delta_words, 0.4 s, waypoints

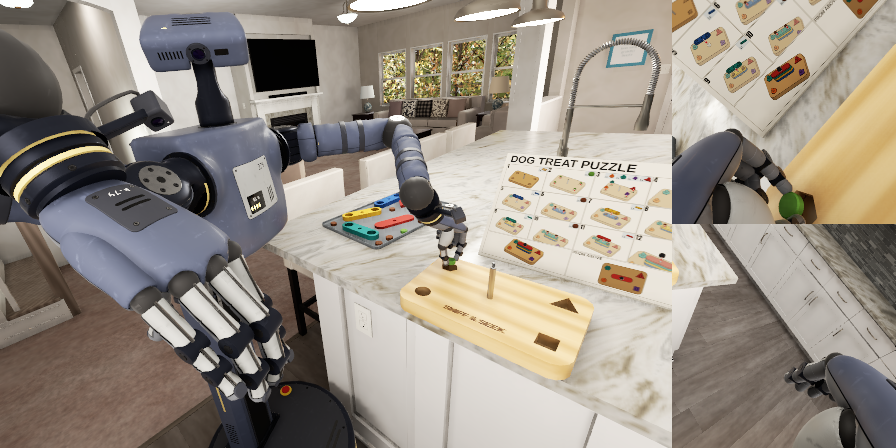R -114 177 195, 0 100 0, 94 0 -34, 96, tips 15 -12 123, 21 106 124, 4 106 125, -13 107 122, -28 104 102. L 252 431 708, 0 100 0, -87 0 -50, 9, tips 15 -30 125, 16 -65 126, 6 -43 70, -10 -40 62, -22 -39 56. Base. Camera 1409, -4 40 92, 100 9 0

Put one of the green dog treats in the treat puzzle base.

R right 0 L left 1 down 12 away 1 tipaway 0 open 1t500502500i500498500m500500500r500500499l500500500 B500500500
